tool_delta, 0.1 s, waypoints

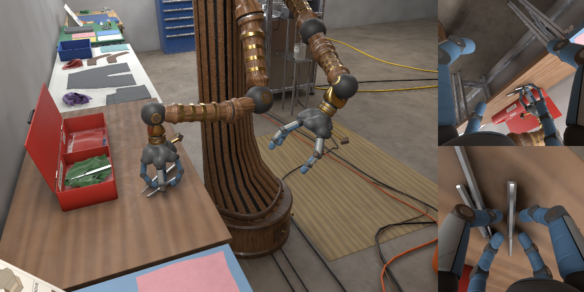R -230 726 973, 0 100 0, 12 0 -99, 46, tips 0 -33 179, 33 0 179, 0 33 179, -32 0 179. L 233 608 959, -57 81 -15, 28 2 -96, 160, tips 0 89 179, 90 0 179, 0 -90 179, -90 0 179. Base. Camera 1599, -2 51 86, 100 3 0

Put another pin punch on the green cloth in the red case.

R502498500500500500501t500500500i500500501m500500501r499500500 L500500500501501500499t500501500i501500499m500501500r500500499 B500500500
